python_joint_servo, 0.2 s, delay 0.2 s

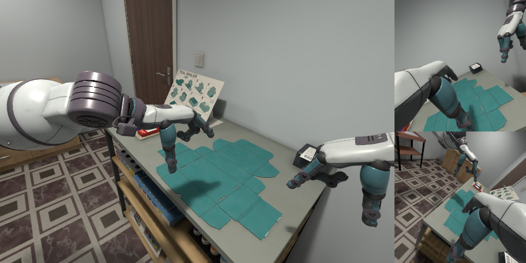R joints 81 31 -42 84 91 -94 -51, 750 -117 218, -1 1 -100, -7 100 1, 83, tips 21 -14 152, 22 126 154, 8 54 93. L joints 58 59 -38 133 31 -65 59, 659 187 231, 36 -21 -91, -92 8 -38, 85, tips 22 14 152, 22 -129 153, 8 -54 93. Torso joints 499. Base. Camera 359 -87 509, 66 57 -48, 68 -74 5
right.servo_j([1.415, 0.548, -0.733, 1.473, 1.586, -1.639, -0.883])
right.gripper.move(0.083)
right.move_thumb(0.021, -0.014, 0.152)
right.move_index(0.022, 0.126, 0.154)
right.move_middle(0.008, 0.054, 0.093)
left.servo_j([1.006, 1.031, -0.665, 2.328, 0.543, -1.141, 1.024])
left.gripper.move(0.085)
left.move_thumb(0.022, 0.014, 0.152)
left.move_index(0.022, -0.129, 0.153)
left.move_middle(0.008, -0.054, 0.093)
torso.move(0.499)
base.move(0.000, 0.000, 0.000)

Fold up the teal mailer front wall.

right.servo_j([1.416, 0.546, -0.734, 1.473, 1.585, -1.639, -0.881])
right.move_index(0.022, 0.130, 0.153)
left.servo_j([1.004, 1.034, -0.664, 2.328, 0.544, -1.138, 1.025])
left.move_index(0.022, -0.130, 0.153)
base.move(0.001, 0.012, -0.004)
